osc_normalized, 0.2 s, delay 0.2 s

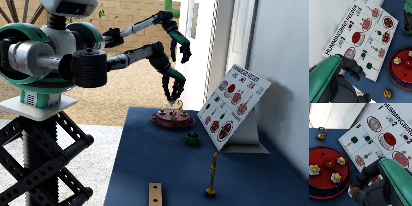R 498 122 149, 3 5 -100, 69 72 6, 6, tips 16 34 124, 24 54 125, 7 56 126, -10 43 56, -22 42 51. L 465 383 263, 0 0 -100, -94 35 0, 34, tips 15 -22 125, 23 -71 126, 6 -72 126, -10 -40 66, -21 -39 60. Base. Camera 729 -1071 463, -24 93 -27, 96 26 7

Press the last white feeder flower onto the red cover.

[-0.041, 0.312, -0.116, 0.003, 0.001, 0.073, 1.00, 0.000, 0.000, 0.000, 0.000, 0.000, 0.000, 0.000, 0.000, 0.000, 0.000, 0.000, 0.000, 0.000, 0.000, 0.000, 0.000, 0.000, 0.000, 0.000, 0.000, 0.000, 0.30, 0.000, 0.000, 0.000, 0.000, 0.000, 0.000, 0.000, 0.000, 0.000, 0.000, 0.000, 0.000, 0.000, 0.000, 0.000, 0.000, 0.000, 0.000]
